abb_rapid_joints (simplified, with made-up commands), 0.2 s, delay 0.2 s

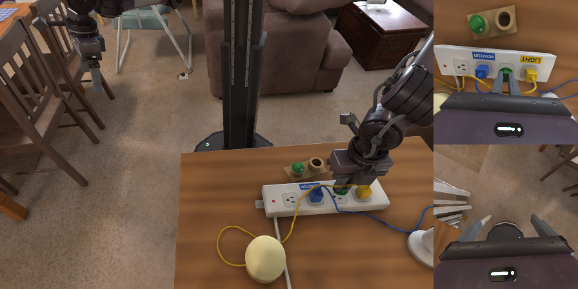R joints -28 4 13 136 19 -97 13, 327 -351 985, 19 -17 -97, -64 -77 0, 110. L joints 60 61 -94 87 -59 -12 131, 426 359 844, 0 -1 -100, -31 95 0, 11. Torso joints 859. Base. Camera 798 171 1382, -61 -21 -77, -27 96 -5
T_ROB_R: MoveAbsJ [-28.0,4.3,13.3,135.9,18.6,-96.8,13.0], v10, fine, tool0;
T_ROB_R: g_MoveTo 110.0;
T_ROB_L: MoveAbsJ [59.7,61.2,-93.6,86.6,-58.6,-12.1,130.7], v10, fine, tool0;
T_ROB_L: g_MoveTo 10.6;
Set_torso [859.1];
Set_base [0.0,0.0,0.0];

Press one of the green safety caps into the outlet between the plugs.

T_ROB_L: MoveAbsJ [59.6,61.0,-93.5,86.1,-58.3,-12.1,130.8], v10, fine, tool0;
T_ROB_L: g_MoveTo 0.0;
Set_base [0.1,0.0,0.0];
